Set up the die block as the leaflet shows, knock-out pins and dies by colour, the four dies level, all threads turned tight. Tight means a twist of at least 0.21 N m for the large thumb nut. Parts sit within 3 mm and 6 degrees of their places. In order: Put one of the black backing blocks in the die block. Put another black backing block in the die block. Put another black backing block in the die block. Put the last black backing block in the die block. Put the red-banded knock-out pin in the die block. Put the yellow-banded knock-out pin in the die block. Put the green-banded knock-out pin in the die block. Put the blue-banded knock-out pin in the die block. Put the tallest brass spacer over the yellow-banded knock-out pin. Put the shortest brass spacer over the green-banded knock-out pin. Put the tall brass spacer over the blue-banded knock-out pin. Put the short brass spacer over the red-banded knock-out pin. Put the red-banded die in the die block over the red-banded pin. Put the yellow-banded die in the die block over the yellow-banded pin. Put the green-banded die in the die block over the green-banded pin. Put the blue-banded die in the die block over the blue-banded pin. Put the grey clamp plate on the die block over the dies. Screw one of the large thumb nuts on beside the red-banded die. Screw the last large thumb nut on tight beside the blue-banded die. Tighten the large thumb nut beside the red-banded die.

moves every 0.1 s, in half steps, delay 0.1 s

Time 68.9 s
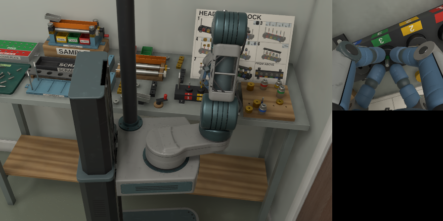C540 R557723552501600500473500596016t500482657i518500658m500518657r482500657e550624488

R504456496500476500500t500505498i491500496m500492496r508500496
R515436485500468500500t500502499i496500499m500497499r503500499
R532428468500466502500t500505498i493500497m500493497r507500497
R552444452498466502500t500500501i500500501m500501500r499500500
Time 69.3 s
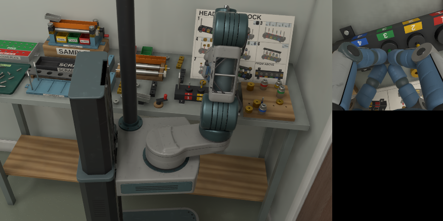C540 R559713550500600501456500590008t500486656i512500656m500513655r486500655e551623481

R569472439498468500500t500503499i494500497m500495498r505500498
R581496440500468500500t500497502i504500502m500504503r497500503
R590508448500468500500m500503502
R599512469500468500500t500497501
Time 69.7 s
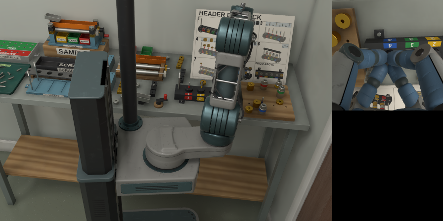C540 R575708538500600501435499576008t500486657i512500656m500513656r487500656e553623472

R601512489498466498500r498500501
R600514505498466498500
R595518515500468498500i501500500
R577524514500468498500
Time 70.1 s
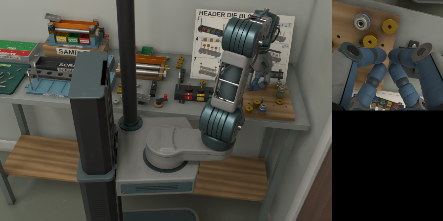C540 R596710536499600500419500558013t500484657i515500657m500515657r484500658e562626479

R551530510500468498500
R526526506500476498500
hold
R500502502
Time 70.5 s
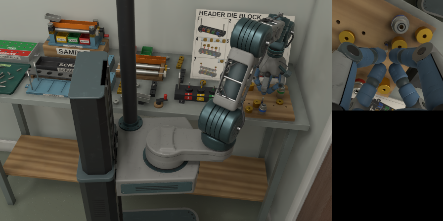C540 R606716538499600499409500541013t500484657i516500657m500515657r484500658e566628483

hold
hold
R500500500500498500500
R500502500
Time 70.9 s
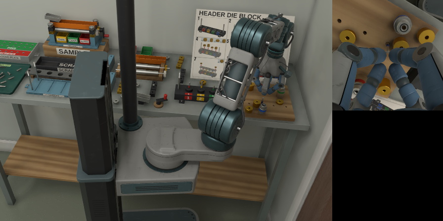C540 R606716539500600500409500541013t500484657i516500657m500516657r484500658e566628483

R502514500
R504526500
R504534500502500500500
R502536500
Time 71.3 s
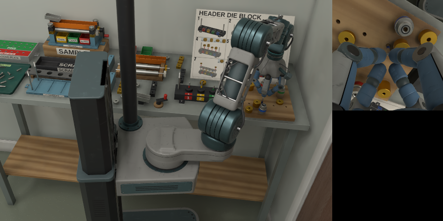C540 R607720539500600500408500540013t500484657i516500657m500516657r484500658e567629484

R500530500
R500522500t500505500i495500500m500496500r506500500
R500512500500502500500
Ri495500500m500496500
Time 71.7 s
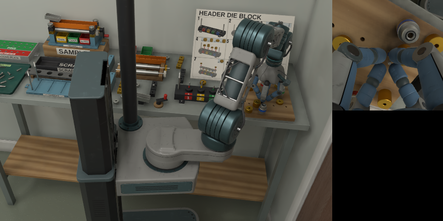C540 R607726539500600500408500540009t500486657i514500658m500514657r486500658e568630485

R498498500t500505500i495500500m500495500r506500499
R496498498t500505500i494500500m500495500r507500499
Rt500506500i499500499m500497500r502500499
Rt500503497i494500496m500495496r506500496
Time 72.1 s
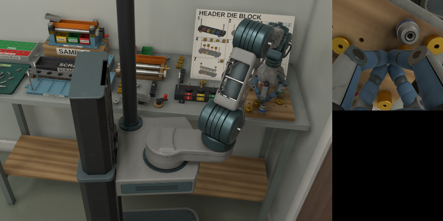C540 R606726538500600500409500541003t500490659i511500659m500512659r489500659e568630485

Rt500506495i488500492m500488492r512500492
Rt500509493i482500489m500483489r518500489
R500494500i484500491r516500491
R500470500m500484491
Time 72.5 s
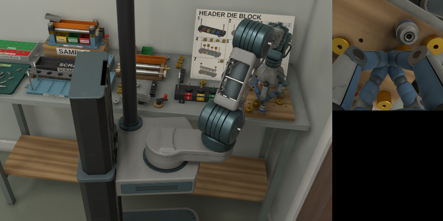C540 R606726538500600500409500541001t500491657i510500657m500511657r490500657e568630485

R500442500m500485491
R498420500
R492408499
R471412492500504500500
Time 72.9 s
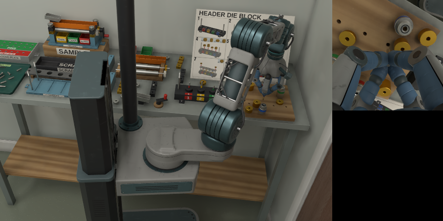C540 R606712538500600501409500541001t500491656i510500657m500511657r491500657e565627481

R445428486500510500500
R421454484498512502500
R407474489498512502500
R405486511500510500500
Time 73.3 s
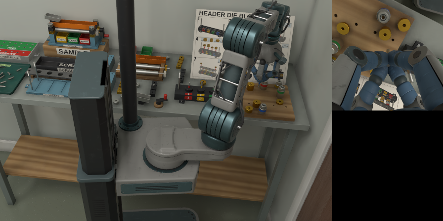C540 R593699536500600500412500547001t500491656i510500657m500511657r491500657e556623472

R411490534500510500500
R424500559498512502500
R437516570498512502500
R456546557500512502500
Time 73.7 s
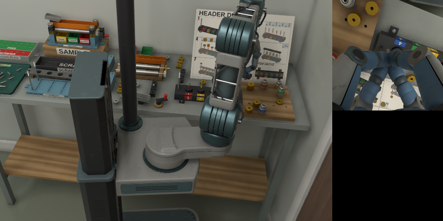C540 R575698544501600500416501554001t500491656i510500657m500511657r491500657e552623478

R471568536502510502500
R487568515
R496550506
R500526500
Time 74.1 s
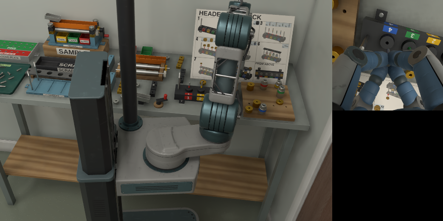C540 R569710551500600500419500559001t500491656i510500657m500511657r491500657e553624484

Rt500507496i484501491m500484491r515501491
Ri484501491r515501491
Ri484501491r515501491
Ri485502491r515502491
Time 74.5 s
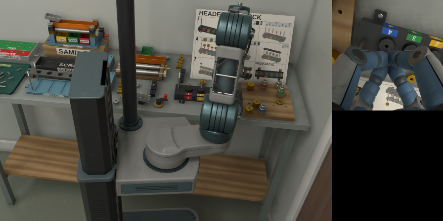C540 R569712551500600500419499559001t500491656i510500657m500511657r491500657e553624484

R504502502i485502491r515502491
R506504502i485502491r515502491
R504508502i485502491r515502491
R500510500i485502491r515502491
R500510500i485502491r515502491
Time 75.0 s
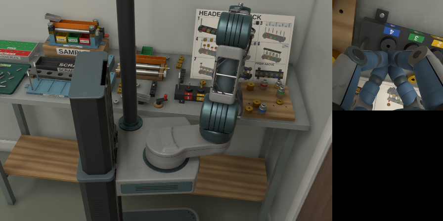C540 R570714551500600500419499559001t500491656i510500657m500511657r491500657e553624485

R500510500i485502491r515502491
R500512498i485502491r515502491
R500512498i485502491r515502491
R500512500i485502491r515502491
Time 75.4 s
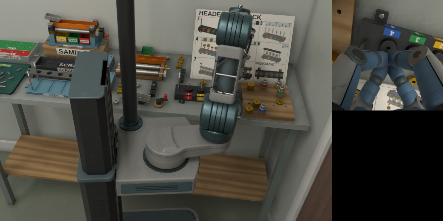C540 R570716551500600500419499559001t500491656i510500657m500511657r491500657e554625486

R500512500i485502491r515502491
R500510500i485502491r515502491
R500510500i485502491m500483490r515502491
R500510500i485502491r515502491
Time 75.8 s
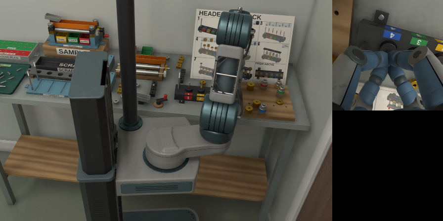C540 R570719551500600500419499559001t500491656i510500657m500511657r491500657e554625487

R500508500i485502491r515502491
Ri485502491r515502491
Ri485502491r515502491
Ri485502491r515502491
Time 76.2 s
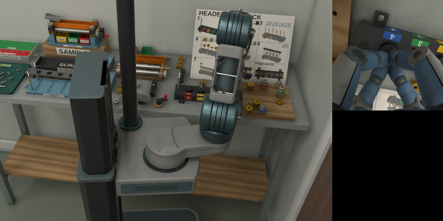C540 R570720551500600500419499559001t500491656i510500657m500511657r491500657e554625487

Ri485502491r515502491
R500500500500502500500t500504498i492501496m500491495r508501496
Rt500499500i500500501m500501500r499500500
R500500500500502500500t500498500i502500500m500502500r498500500
Rt500496500i504500500m500504500r496500500
Rt500493500i506500499m500506499r493500499
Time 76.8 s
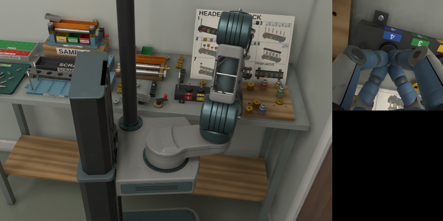C540 R570720551500600500420499560005t500489657i512500658m500513658r488500658e554625487

Ri507500500m500506500r493500500
Ri504500500m500503500r495500500
Rr498500500
Rt500499501
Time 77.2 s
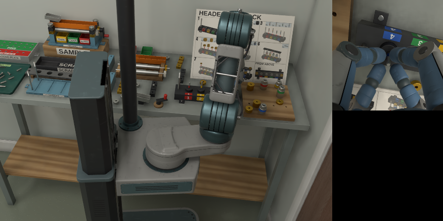C540 R570720551500600500420499560017t500483657i518500658m500518657r482500657e554625487

hold
R500482498
R500452498500498500500
R500420500
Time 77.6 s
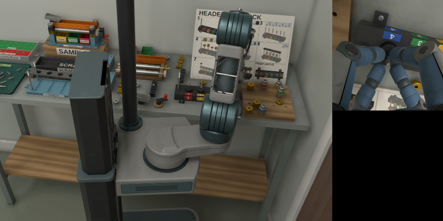C540 R570717551500600500420499560017t500482658i518500658m500518657r482500657e553624485

R502400502t500499500i501500500m500501500r499500500
R525416512498504500500t500489500i511500500m500511500r489500500
R560452524498512500500
R586494536498516500500
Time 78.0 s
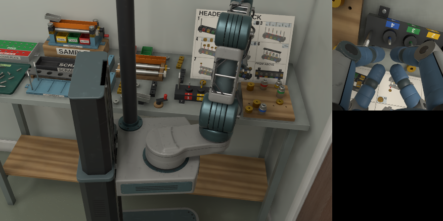C540 R574699553500600500421500561027t500477658i522500658m500522657r478500657e554624486

R593528539500518500500
R586554536500518500500
R576570532500518498500
R556570524500518498500e535532539
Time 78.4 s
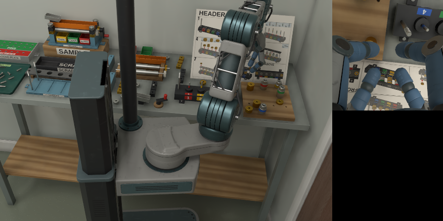C540 R592706561499600499430500571039t500471658i529500658m500529657r471500657e562630499

R531562512502518498500
R514542503502514498500
hold
R500504500
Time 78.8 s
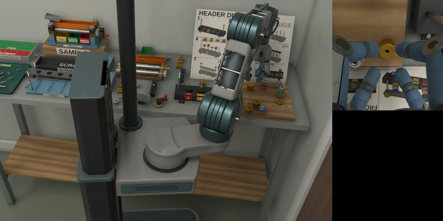C540 R598717563500600500438500578039t500471658i529500658m500529657r471500657e566633502

hold
hold
R500508502
R500522502
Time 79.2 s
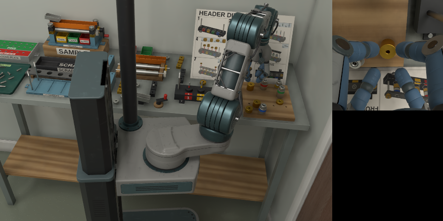C540 R598717563500600500438500579039t500471658i529500658m500529657r471500657e566633502

R500534502
R500540500t500502500i499500500m500499500r501500500
R500538500t500506500i495500500m500496500r505500500
R500530500
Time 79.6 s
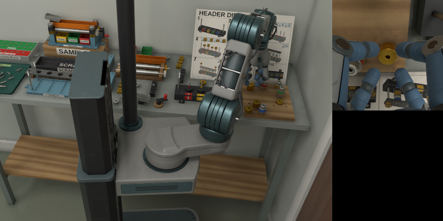C540 R598725564500600500438500578038t500472658i528500658m500528657r471500657e567635504

R500516500t500506500i495500500m500496500
Rt500506500i495500500m500496500r505500500
Rt500506500i495500500m500496500r505500500
Rt500501499i495500500m500501500r502500500
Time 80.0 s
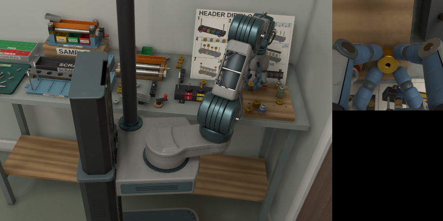C540 R598728564500600500438500578027t500478658i523500658m500525658r476500658e567635505

Rt500504498i495500498m500495498r504500498
Rt500508495i489500494m500488494r511500494
Rt500512494i484500491m500482492r517500491
R500484500i484500491m500483492
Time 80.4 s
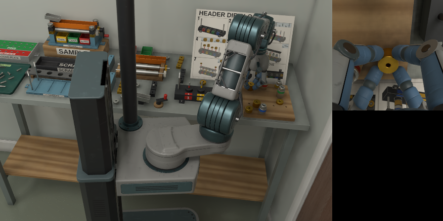C540 R598728564500600500438500578025t500480657i521500658m500524657r477500657e567636505

R500458500
R500430500
R500410500
R482410497
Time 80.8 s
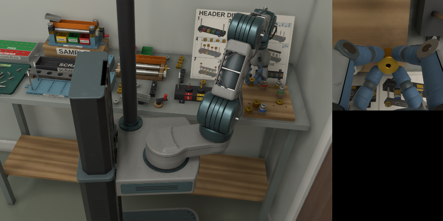C540 R598717564500600500438500579024t500480657i521500657m500523657r478500657e565632502

R456420493
R431442489
R413466484
R405484483
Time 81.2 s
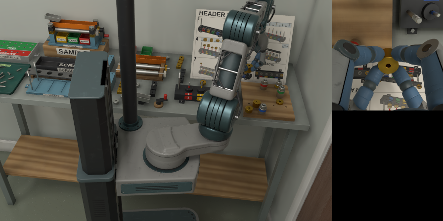C540 R588703562500600500438500579024t500480657i521500657m500523657r478500657e558627495

R401492483
R401498483
R401500483
R403502483500498502500
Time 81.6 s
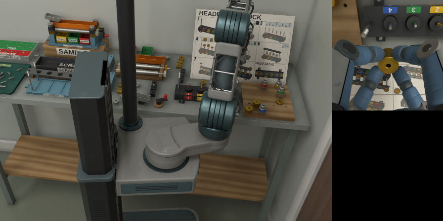C540 R566701558501600500438500579024t500480657i521500657m500523657r478500657e550624487

R405504485
R419502486
R439502489
R464502493
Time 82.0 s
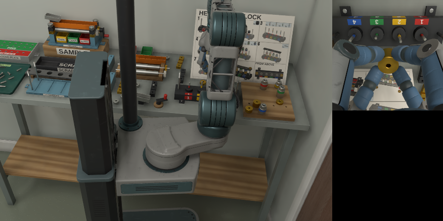C540 R548702554501600501437500578024t500480657i521500657m500523657r478500657e547622483

hold
hold
hold
R500512498
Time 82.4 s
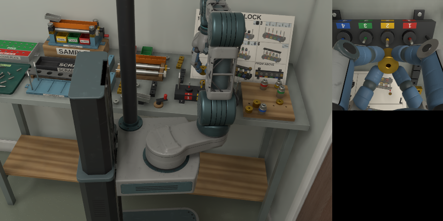C540 R545702554500600500437500578024t500480657i521500657m500523657r478500657e547622483

R500528498
R502536498
R502536498
R500536498t500510496i485501493m499483492r516501492
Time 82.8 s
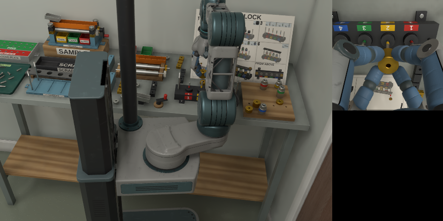C540 R545708553500600500437500578024t500480657i521500657m500523657r478500657e547623484

R498538500i485501493m499483492r516501492
R500538500i485501493m499483492r516501492
R500538498i485501493m499483492r516501492
R500534498i484501492m499483492r516501492
